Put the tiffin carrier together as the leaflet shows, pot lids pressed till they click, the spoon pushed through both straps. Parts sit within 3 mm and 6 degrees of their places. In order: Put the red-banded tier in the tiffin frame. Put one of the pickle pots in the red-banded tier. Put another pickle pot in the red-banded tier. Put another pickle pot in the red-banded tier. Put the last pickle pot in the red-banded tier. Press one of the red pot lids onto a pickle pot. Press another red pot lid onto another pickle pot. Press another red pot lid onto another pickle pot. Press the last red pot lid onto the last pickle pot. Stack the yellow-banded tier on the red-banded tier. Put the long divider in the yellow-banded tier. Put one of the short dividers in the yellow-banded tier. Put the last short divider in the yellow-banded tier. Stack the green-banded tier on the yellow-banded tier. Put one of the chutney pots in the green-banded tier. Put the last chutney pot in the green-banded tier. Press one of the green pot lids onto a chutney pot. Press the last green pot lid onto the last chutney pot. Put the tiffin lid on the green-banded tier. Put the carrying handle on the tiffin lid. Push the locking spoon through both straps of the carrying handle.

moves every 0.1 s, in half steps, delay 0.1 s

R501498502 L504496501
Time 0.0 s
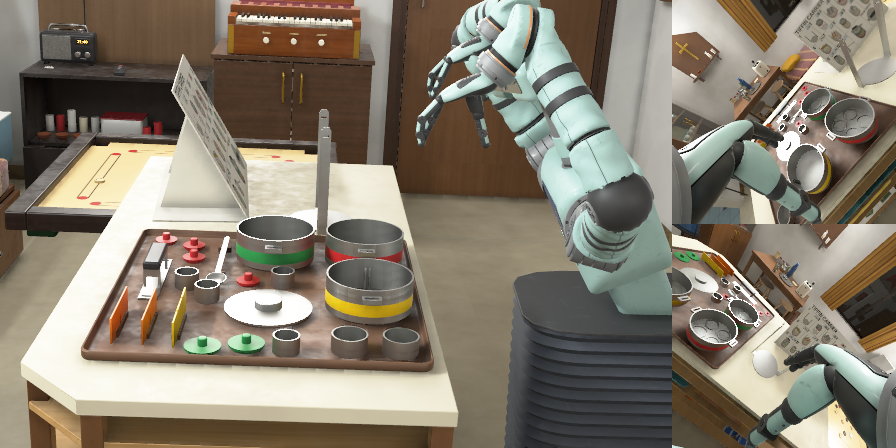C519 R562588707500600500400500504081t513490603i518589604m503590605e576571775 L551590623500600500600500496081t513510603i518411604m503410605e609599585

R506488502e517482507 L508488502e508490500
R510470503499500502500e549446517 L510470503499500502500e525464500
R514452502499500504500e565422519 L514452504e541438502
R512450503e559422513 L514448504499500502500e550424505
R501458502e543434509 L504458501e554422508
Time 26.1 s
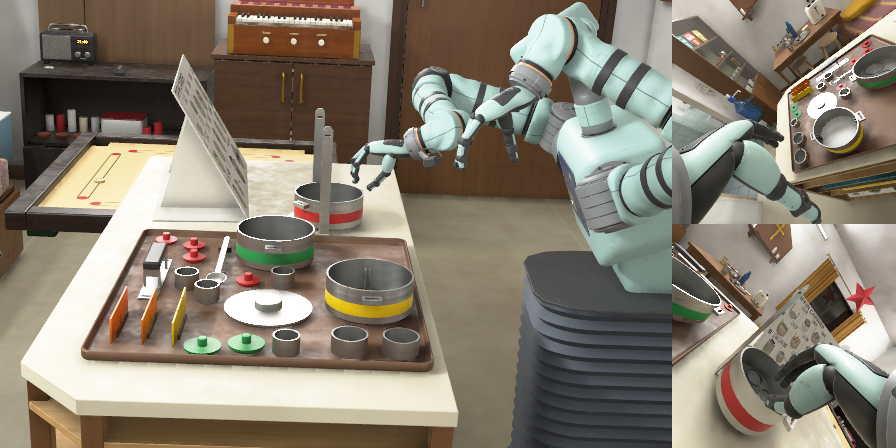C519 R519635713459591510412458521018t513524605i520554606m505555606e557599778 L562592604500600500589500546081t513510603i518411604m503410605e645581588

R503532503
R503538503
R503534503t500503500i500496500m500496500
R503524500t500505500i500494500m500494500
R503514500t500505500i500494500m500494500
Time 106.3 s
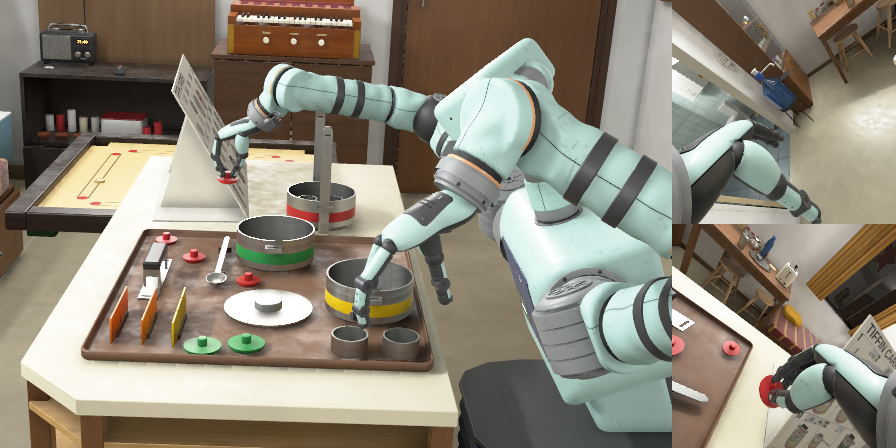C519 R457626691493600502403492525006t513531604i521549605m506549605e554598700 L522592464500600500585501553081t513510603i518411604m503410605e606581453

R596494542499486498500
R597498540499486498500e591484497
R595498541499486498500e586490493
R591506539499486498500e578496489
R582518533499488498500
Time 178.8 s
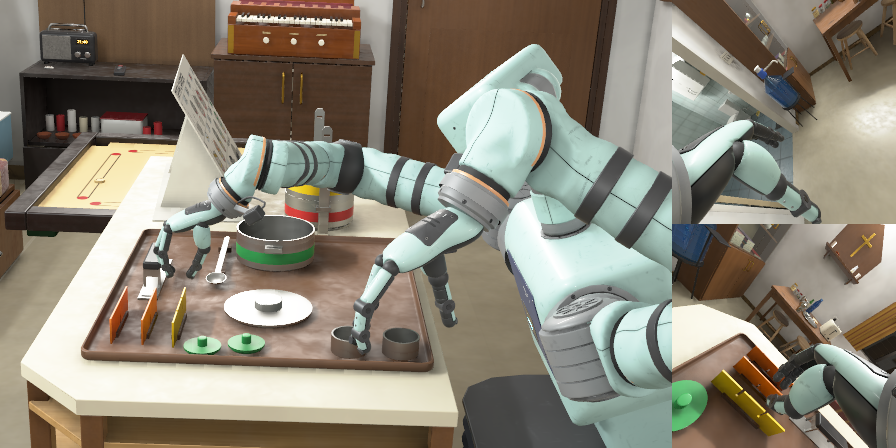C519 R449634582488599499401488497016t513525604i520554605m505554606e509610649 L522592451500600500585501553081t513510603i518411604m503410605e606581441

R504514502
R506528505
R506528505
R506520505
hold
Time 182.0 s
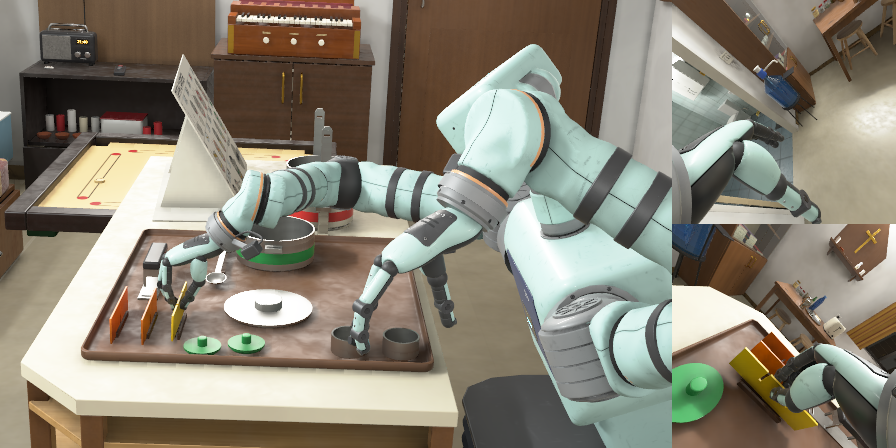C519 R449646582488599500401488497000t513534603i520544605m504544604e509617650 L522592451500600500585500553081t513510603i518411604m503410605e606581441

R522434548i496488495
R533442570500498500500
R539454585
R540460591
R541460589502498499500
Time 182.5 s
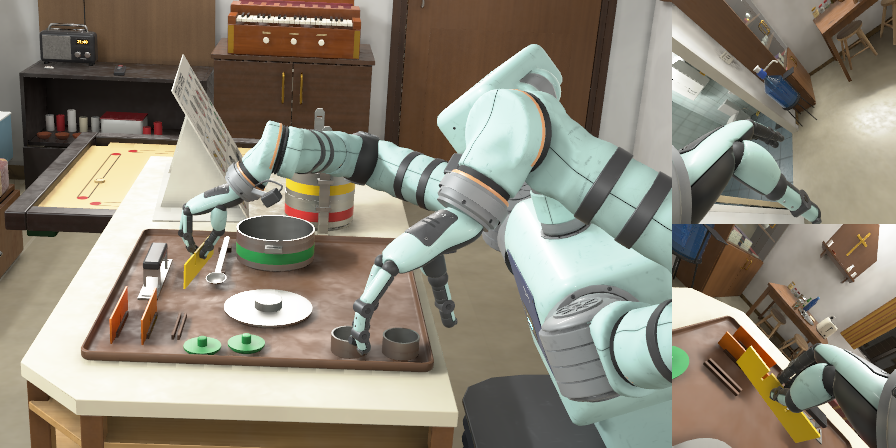C519 R455631599487599499401487496000t513534604i517545605m502542604e517609662 L522592451500600500585500553081t513510603i518411604m503410605e606581441

R541460589t502522489i500486493m502491495
R539460590
R540460591499498498500
R542460590
R541460589
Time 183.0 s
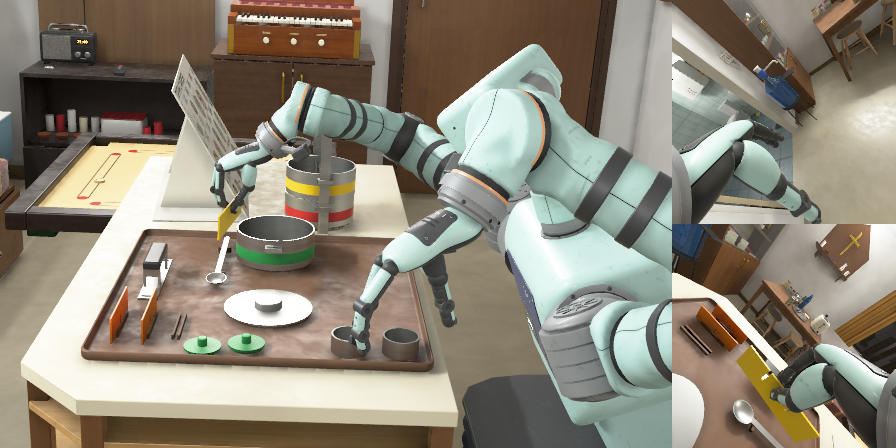C519 R464621624487599499401487494000t512534603i517545605m503542604e536604679 L522592451500600500585500553081t513510603i518411604m503410605e606581440

R539460590502498499500
R539460590
R540460587
R541460589500498500500t501522489
R541460589
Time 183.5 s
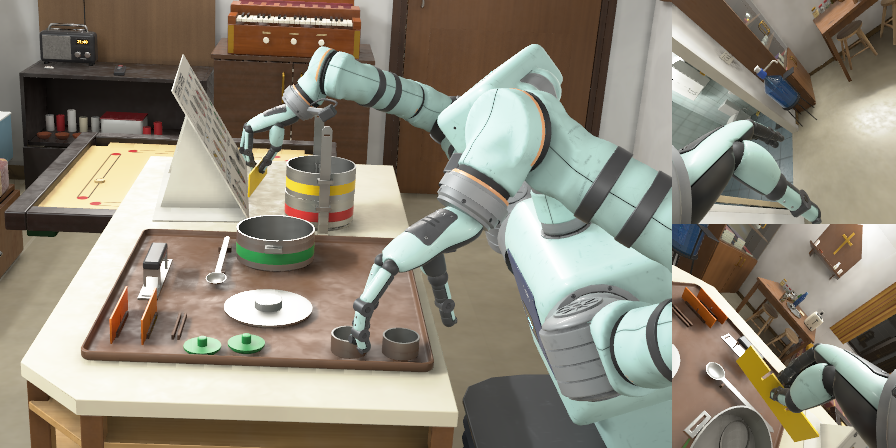C519 R473610649488599499401488493000t512534603i517545605m503542604e558597688 L522592451500600500585501553081t513510603i518411604m503410605e606581440

R540460587
R540460587
R540460587502498499500
R541460589t500522490
R541462589
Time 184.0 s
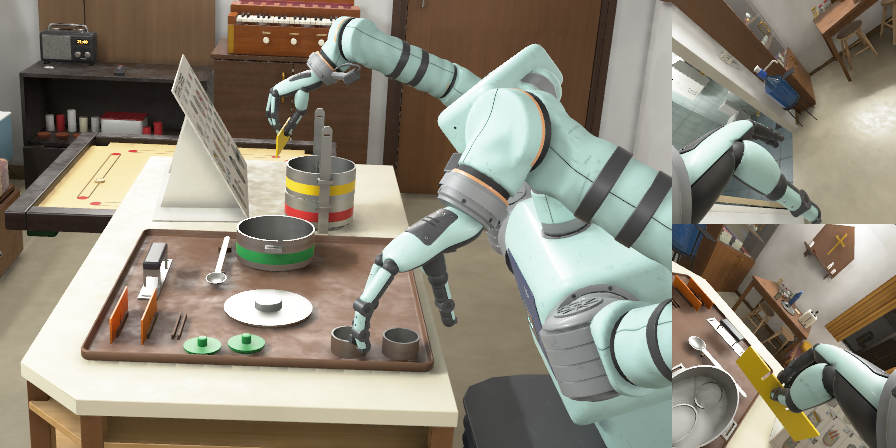C519 R482600674487599499401487491000t512534603i517545605m503542604e575590688 L522592451500600500585501553081t513510603i518411604m503410605e606581440

R541462586502498499500e506504501
R541460586
R540462587
R540462587
R539466585502498499500
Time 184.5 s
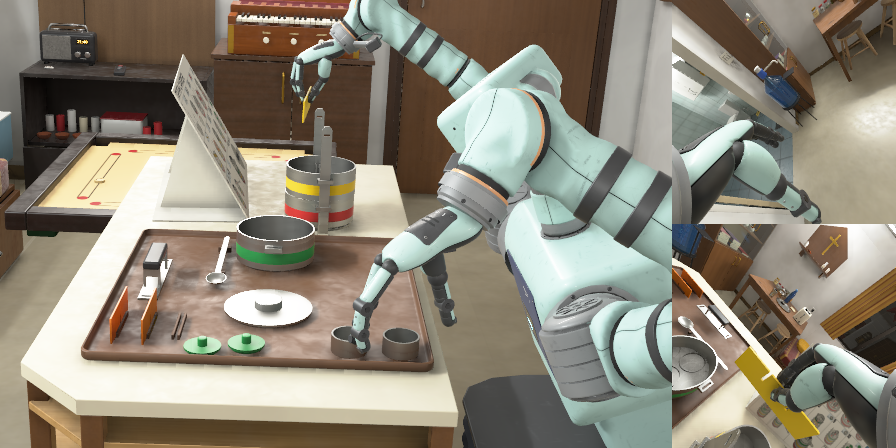C519 R491590699487599499401487490000t511534604i517544605m503542604e578590688 L522592451500600500585501553081t513510603i518411604m503410605e605581440

R536494582
R532528573
R524560547502500499500
R511586519t500522489
R506590505
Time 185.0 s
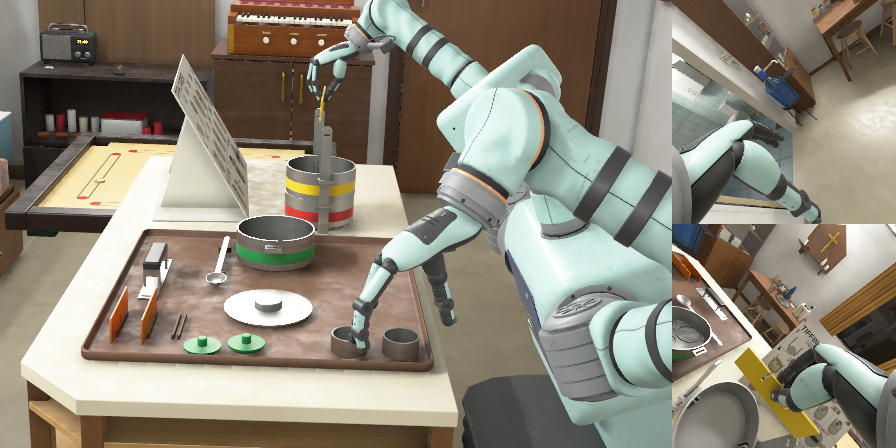C519 R497597718488599499402488488000t511534604i517544605m503542604e577590689 L522592451500600499585501553081t513510603i518411604m503410605e605581440

R504582499
R500566497
R500546497
R502526499
R502510499
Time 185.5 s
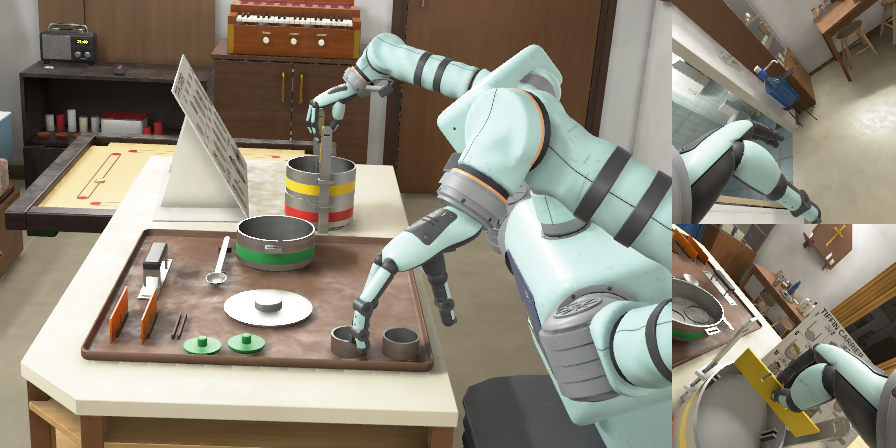C519 R497616719488599499401488488000t511534604i517544605m503543604e586590688 L522592451500600499585501553081t513510603i518411604m503410605e605581440

R502502496
hold
R502496499
hold
hold
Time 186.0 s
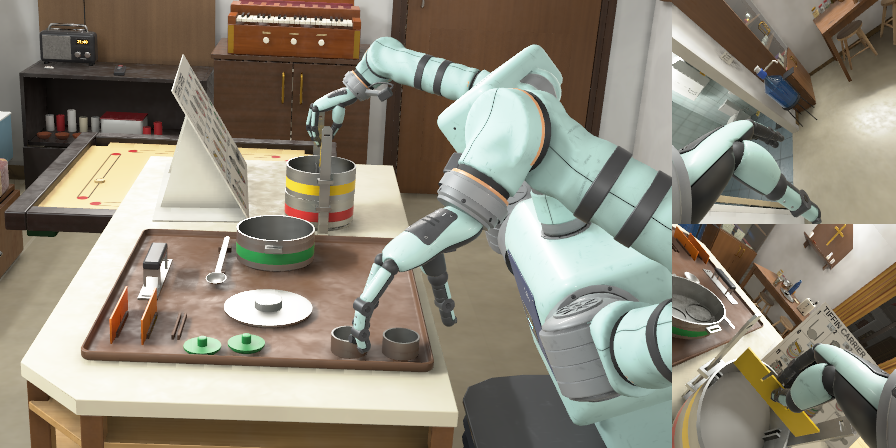C519 R497617718488599499401488488000t511534604i517544605m503543604e587590688 L522592451500600499585501553081t513510603i518411604m503410605e605581440

Rt499522489
hold
hold
hold
hold
hold
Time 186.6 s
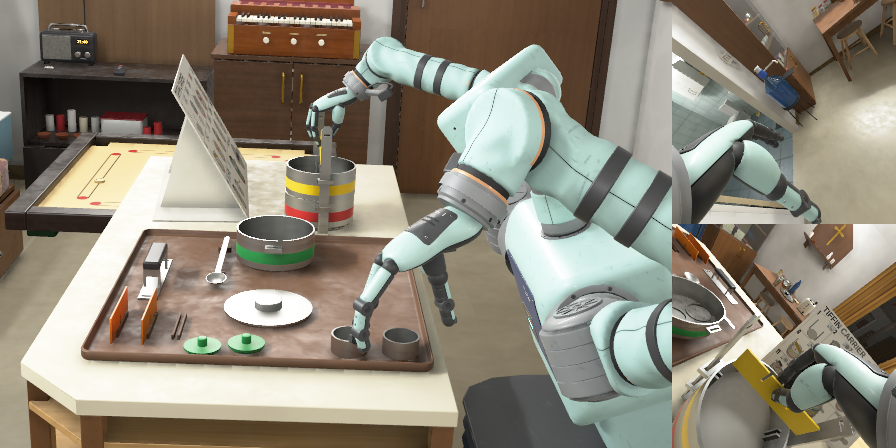C519 R497617718488599499401488488000t510534604i517544605m502543604e587590688 L522592451500600499585501553081t513510603i518411604m503410605e605581440

R502496496
hold
hold
hold
R500498497501498494500
R499500498501496487500
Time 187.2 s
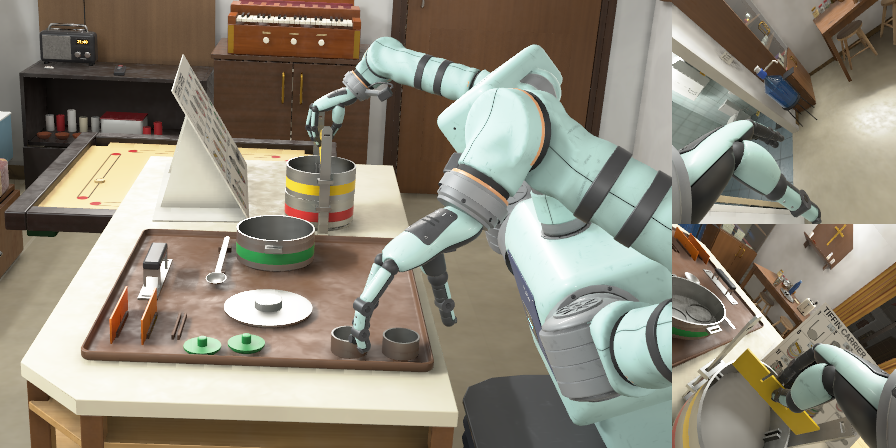C519 R497617718488599499401488488000t510534604i517544605m502543604e587590688 L522592451500600499585501553081t513510603i518411604m503410605e605581440

R496502498503496480500
R496502498504494478500
R495502496504494478500
R495502496504494478500
R498500497502496482500
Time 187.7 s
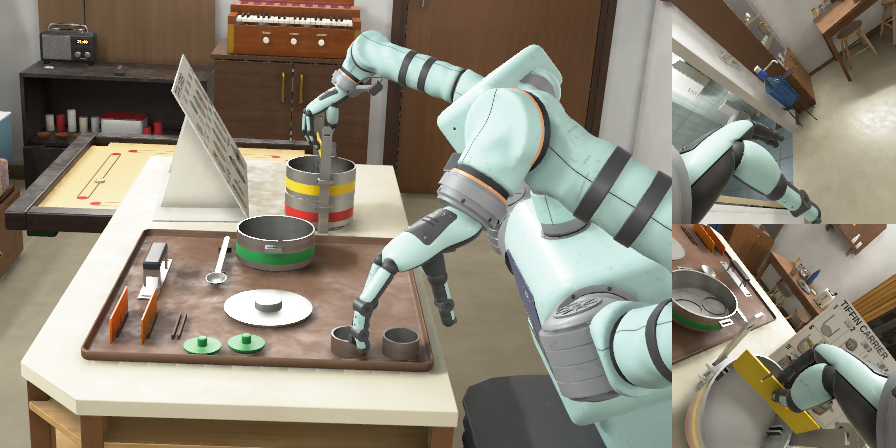C519 R496619718505600502402506483000t510534603i517544605m502543605e578591689 L522592451500600499585501553081t513510603i518411604m503410605e605581440

R499500498501496487500
R500498497501498492500
R500498497
R500502497502500499500
R503508498
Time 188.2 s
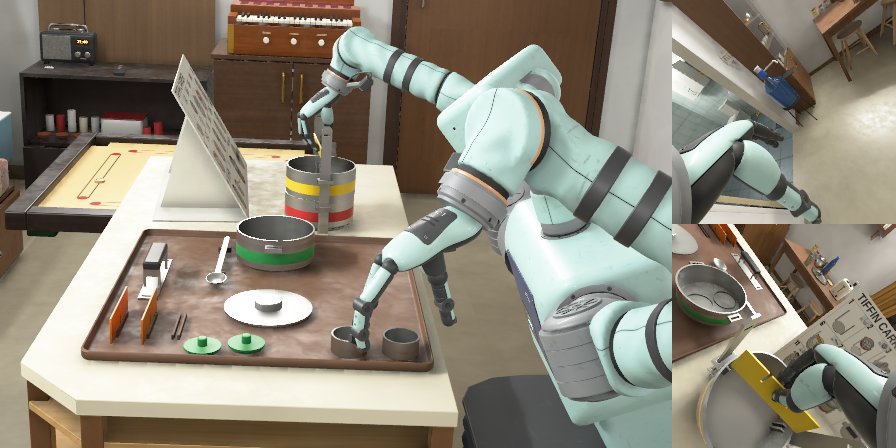C519 R496619718516599504403517481000t510534603i517544604m502543605e572593689 L522592451500600499585501553081t513510603i518411604m503410605e606581441

R504506495m502488493
R504504492
R503504493
R502504496
R501504502494500499500
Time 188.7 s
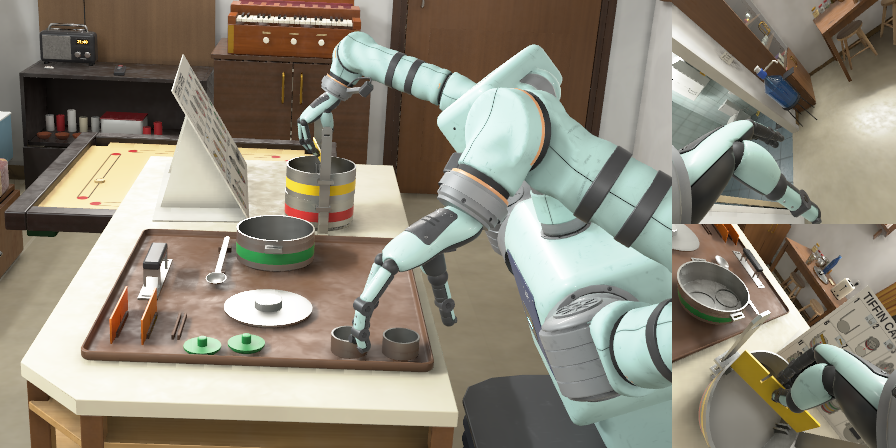C519 R496622717516599505403517481000t510534603i517544604m503543605e574592689 L522592451500600499585501553081t513510603i518411604m503410605e606581441

R501504504490500500500
R502502503493500500500
R503498500
hold
hold
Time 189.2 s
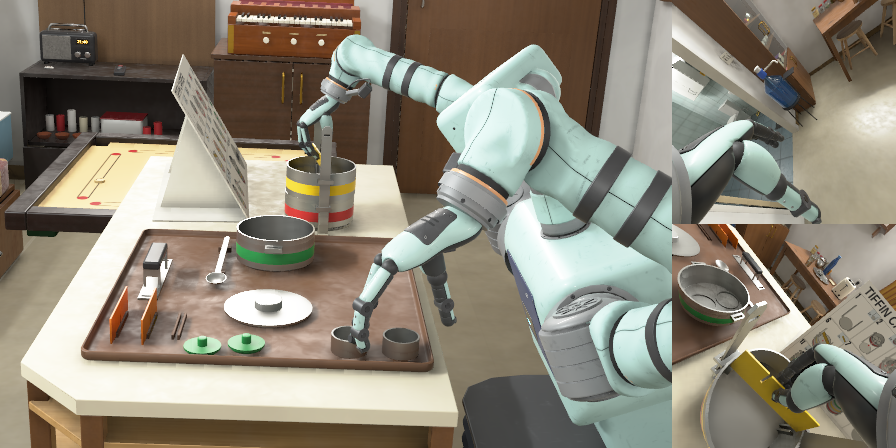C519 R496623717517599500403517480000t510534603i517544604m503543605e572593689 L522592451500600499585501553081t513510603i518411604m503410605e605581441

hold
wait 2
R502498499501504502500
R502502499504510502500
R502504496504510502500
R503504498
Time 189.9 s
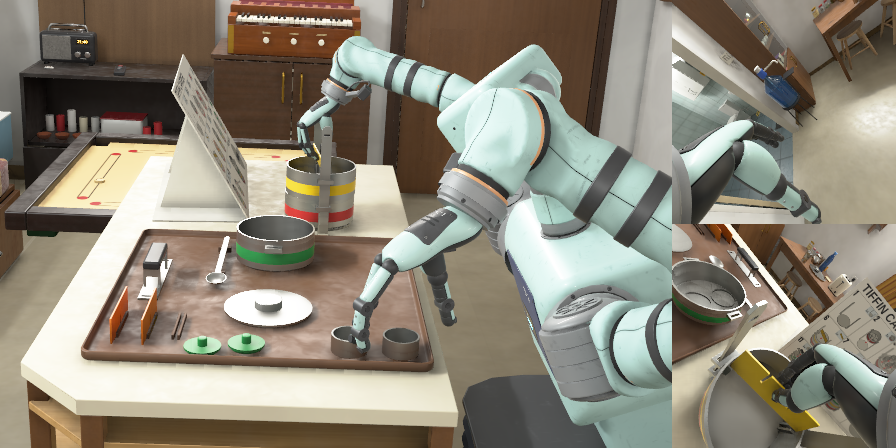C519 R496624717516599501403516485000t510534603i517544604m503543605e573593689 L522592451500600499585501553081t513510603i518411604m503410605e605581441

R500502500500502500500
R496500498
R496500498
R496500498
R502500499500500507500
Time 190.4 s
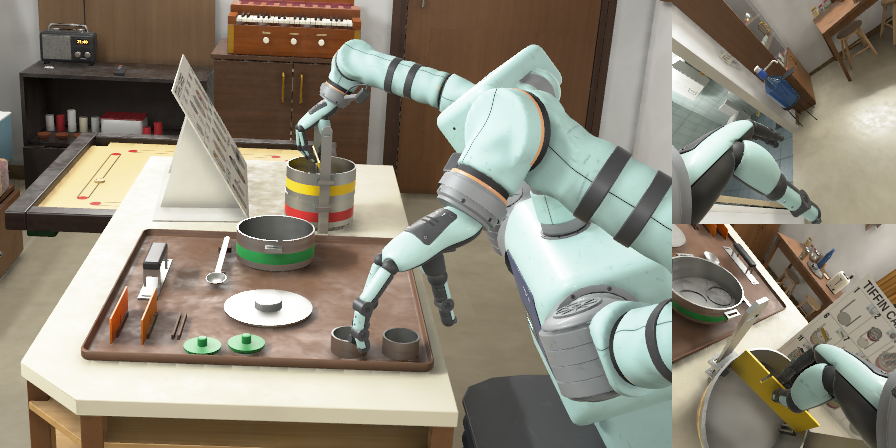C519 R495625717516599501402516486000t510534603i517544604m503543605e574592689 L522592451500600499585501553081t513510603i518411604m503410605e605581441

R509498499498500521500
R516498498498500528500e550490494
R517500500498500528500
R517502500499500526500
R513500501498500518500
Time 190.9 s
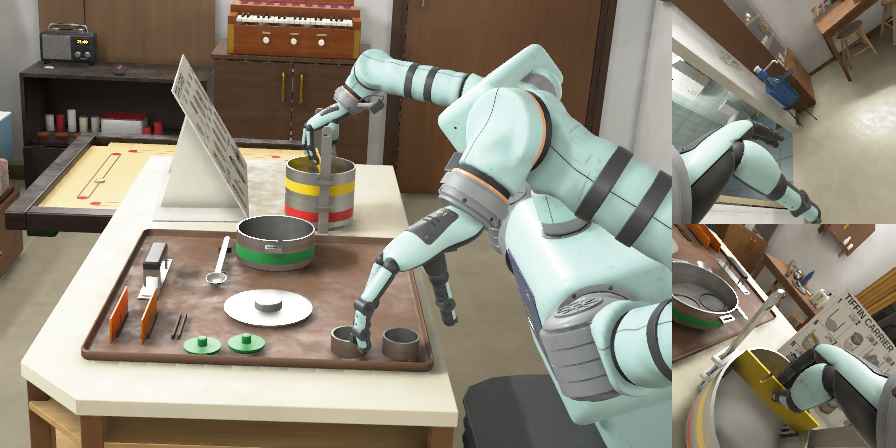C519 R497626717496600498401496486000t510534603i517544604m503543605e583590688 L522592451500600499585501553081t513510603i518411604m503410605e606581440

hold
Rt501521490i500488495
hold
hold
R503500498i497491496
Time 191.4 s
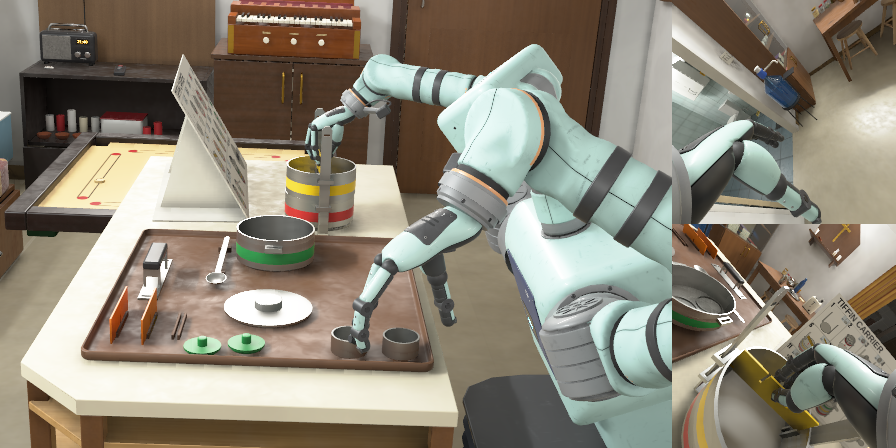C519 R497627718491600497401490486000t511533604i521543605m503543605e587590688 L522592451500600499585501553081t513510603i518411604m503410605e605581440

R503510498e501512504
R502520499e502518506
R502522499e499512506
R502520499
R502514499
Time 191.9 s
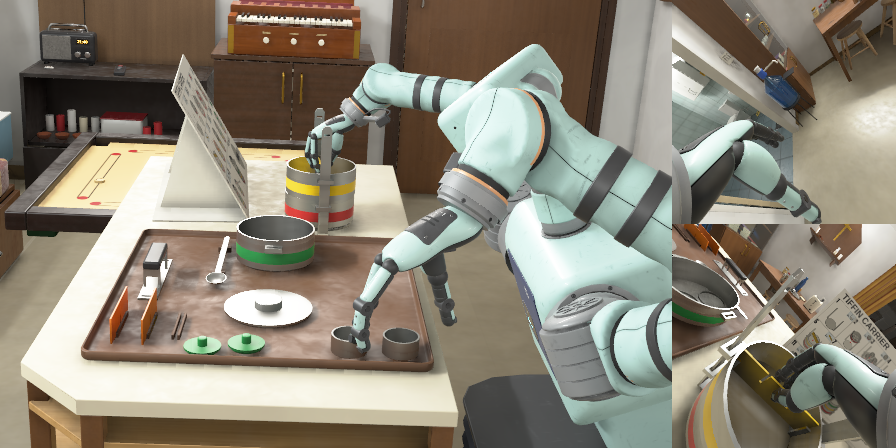C519 R497631718491600497401490486000t510533604i520543605m503543605e588593689 L522592451500600499585501553081t513510603i518411604m503410605e605581440

R502508499
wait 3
Rt500511496i498495498m501493497
Rt500499500i500499500m500499500
Ri500501500m500501500
Rt500499500i500502500m499502500
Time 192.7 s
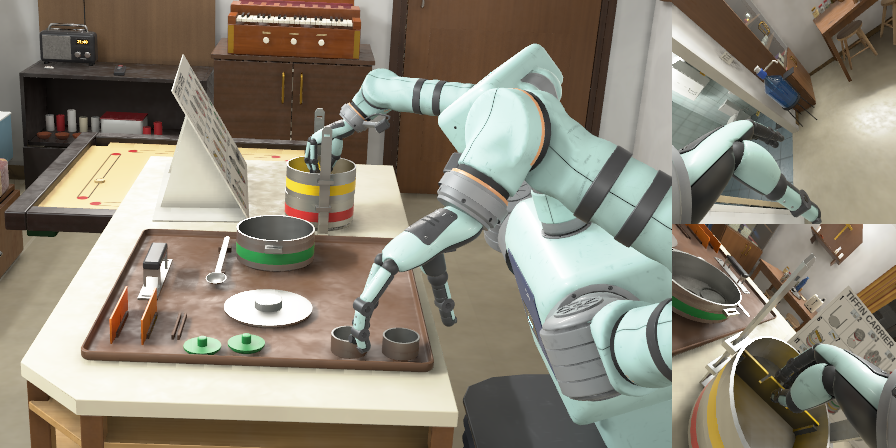C519 R497634718491600497401490486000t511532604i520544605m503544605e588593689 L522592451500600499585501553081t513510603i518411604m503410605e606581440

Rt500499500i500503500m499502500
Rt500498500i500503500m499503500
Rt501495500i500506500m501505500
Rt501496500m501505500
Rt502497500m502504500
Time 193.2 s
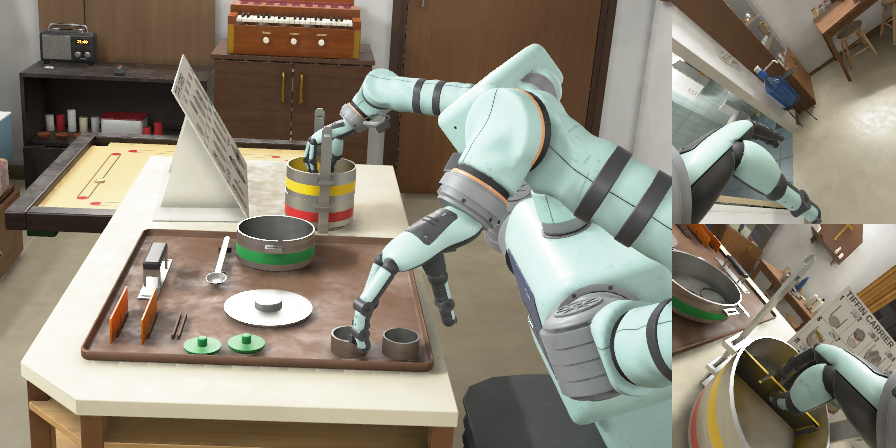C519 R497634718491600497401490486006t511529604i520548605m502547605e588593689 L522592451500600499585501553081t513510603i518411604m503410605e605581440

Rm502503500
Ri500501500
hold
R502494499
hold
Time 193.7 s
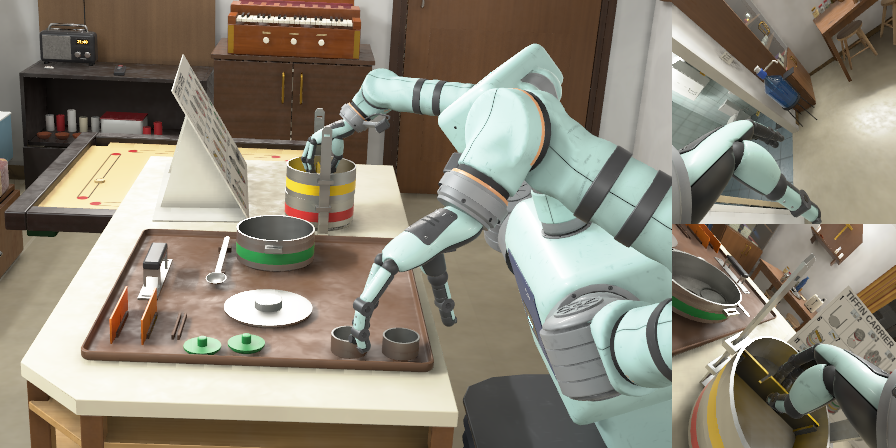C519 R497634718491600497401490486013t513526604i520552605m505552605e588593689 L522592451500600499585501553081t513510603i518411604m503410605e605581440

R502480499
R502458499
R491446487t500499500i500502500m500501500
R470448465498502501500
R449462443496502501500
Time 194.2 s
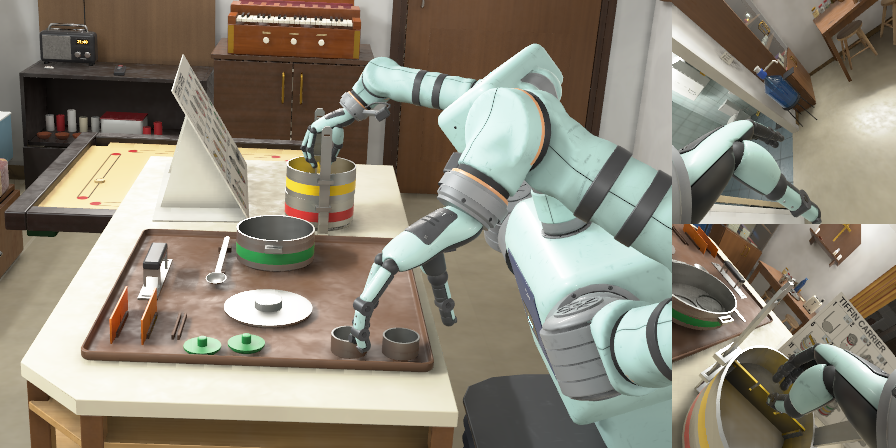C519 R497626717491600497401490486013t513526604i520552605m505552605e587592689 L522592451500600499585501553081t513510603i518411604m503410605e606581440

R437480429496502501500
R433492423496502501500
R433496423494502502500
R433496423
R433496423495502503500
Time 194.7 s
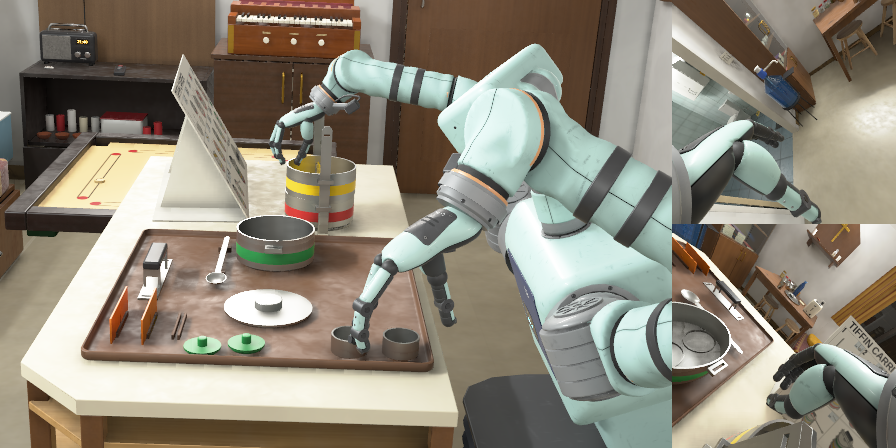C519 R481622697491599493401490489015t512526604i520554605m505553605e578592689 L522592451500600499585501553081t513510603i518411604m503410605e605581440

R431496424494502502500
R431496424494502502500
R433496423
R433496423497502502500
R433498423494502502500
